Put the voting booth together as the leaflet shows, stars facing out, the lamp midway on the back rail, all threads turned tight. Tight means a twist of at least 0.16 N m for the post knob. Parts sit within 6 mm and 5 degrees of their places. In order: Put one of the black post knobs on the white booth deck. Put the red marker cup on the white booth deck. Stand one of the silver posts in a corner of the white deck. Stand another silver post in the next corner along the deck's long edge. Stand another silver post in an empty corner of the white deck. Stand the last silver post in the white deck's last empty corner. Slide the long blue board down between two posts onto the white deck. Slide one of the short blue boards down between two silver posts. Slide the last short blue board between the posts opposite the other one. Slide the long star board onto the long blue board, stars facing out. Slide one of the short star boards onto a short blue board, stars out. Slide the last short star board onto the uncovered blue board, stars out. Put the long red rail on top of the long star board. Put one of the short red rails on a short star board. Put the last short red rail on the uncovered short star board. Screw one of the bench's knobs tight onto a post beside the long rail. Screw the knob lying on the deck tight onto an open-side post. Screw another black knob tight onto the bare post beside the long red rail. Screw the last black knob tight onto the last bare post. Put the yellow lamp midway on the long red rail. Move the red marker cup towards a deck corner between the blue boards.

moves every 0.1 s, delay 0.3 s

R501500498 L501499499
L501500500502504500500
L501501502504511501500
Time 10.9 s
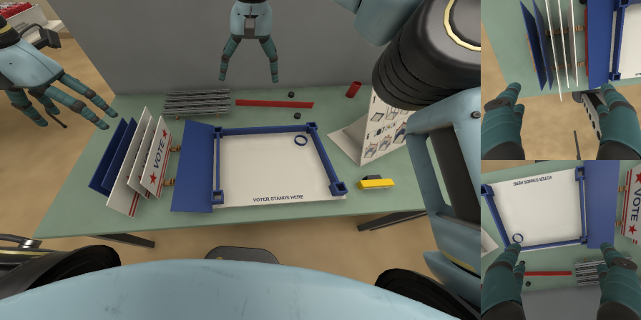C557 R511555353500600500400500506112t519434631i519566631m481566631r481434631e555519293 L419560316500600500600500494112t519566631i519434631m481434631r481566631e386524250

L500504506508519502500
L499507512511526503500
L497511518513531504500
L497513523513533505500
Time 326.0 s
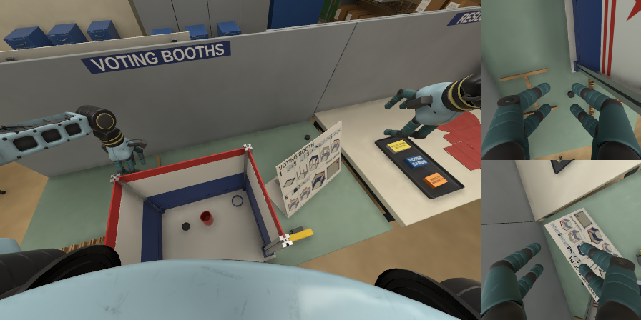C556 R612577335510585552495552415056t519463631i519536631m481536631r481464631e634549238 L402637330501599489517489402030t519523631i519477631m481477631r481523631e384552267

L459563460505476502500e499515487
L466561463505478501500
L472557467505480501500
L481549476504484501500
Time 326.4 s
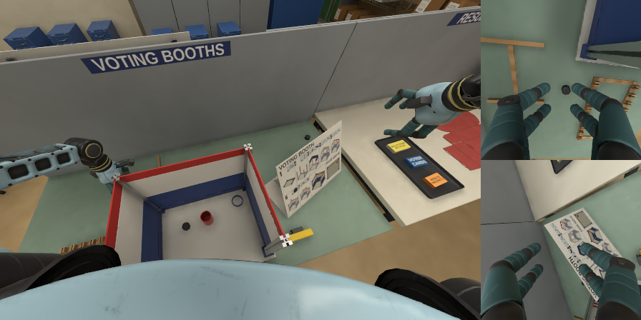C556 R612577335510585552495552415056t519463631i519536631m481536631r481464631e634549238 L386656319501600494543494410030t519523631i519477631m481477631r481523631e382556260

L489539484503488501500
L495525491502492501500
L499513496501496501500
hold
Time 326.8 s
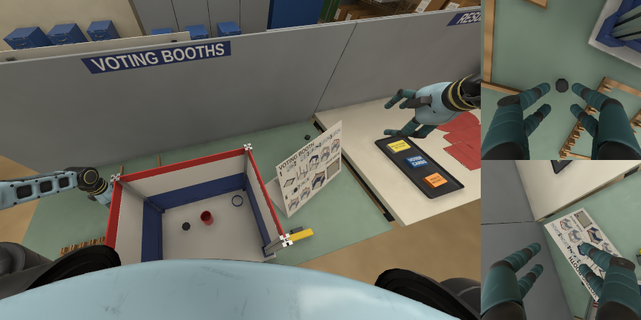C556 R612577336510585552495552415056t519463631i519536631m481536631r481464631e634549238 L376675309501600498563498422030t519523631i519477631m481477631r481523631e383561260

hold
hold
hold
hold
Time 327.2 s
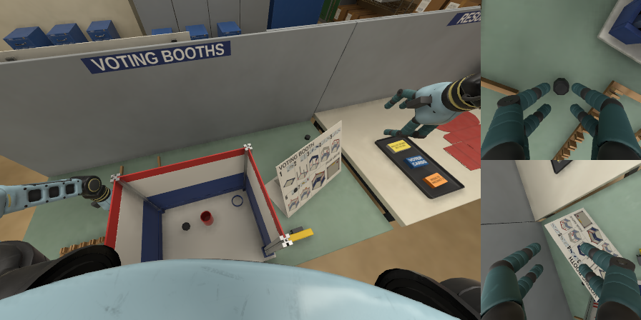C556 R612577335510585552495552415056t519463631i519536631m481536631r481464631e634549238 L375681307501600500568499427030t519523631i519477631m481477631r481523631e384564263

hold
L501499500
hold
hold
L501499499
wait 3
L500502499500494500500
L500504499500488500500
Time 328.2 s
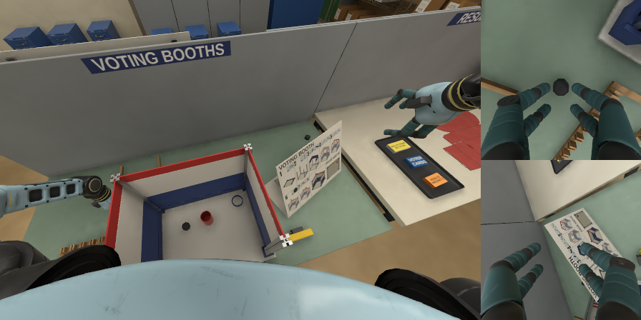C556 R612577335510585552495552415056t519463631i519536631m481536631r481464631e634549238 L375681307500600500568500427030t519523631i519477631m481477631r481523631e384564263

L500506499500483500500
L499507499501480500500
L499507498501480500500
L500508498500480500500
L500513499500484501500
